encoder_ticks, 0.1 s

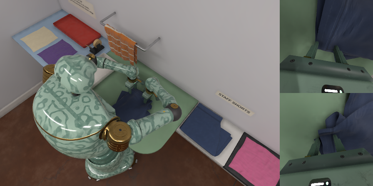R joints 80 23 -103 85 107 -83 -2, 451 -87 19, -12 6 -99, -99 -1 12, 44. L joints 64 19 -81 86 98 -102 8, 443 55 18, -9 -5 -99, -100 -2 9, 51. Torso joints 343. Base. Camera -28 -444 1129, 38 34 -86, 66 -75 -1
2959,2305,875,3018,3271,1109,2021,44,2780,2264,1122,3024,3158,887,2142,51,343,0,0,2048

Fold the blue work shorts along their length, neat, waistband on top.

2956,2299,874,3005,3277,1103,2017,41,2777,2262,1122,3016,3160,888,2136,48,343,0,0,2048
